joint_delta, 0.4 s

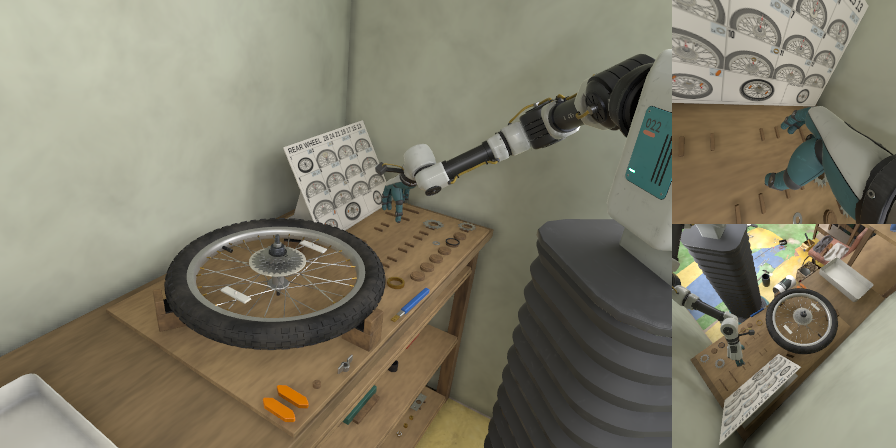R joints -29 66 83 26 -53 97, 271 -693 873, 2 2 -100, 19 -98 -2, 76, tips 15 1 124, 24 92 126, 6 92 125, -10 40 66, -21 39 59. Torso joints 444. Base. Camera 554 583 1477, -8 -89 -45, -100 7 4

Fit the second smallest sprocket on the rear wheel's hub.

R381531451534528673500t500500500i500500500m500500500r500500500l501500500 B500500500
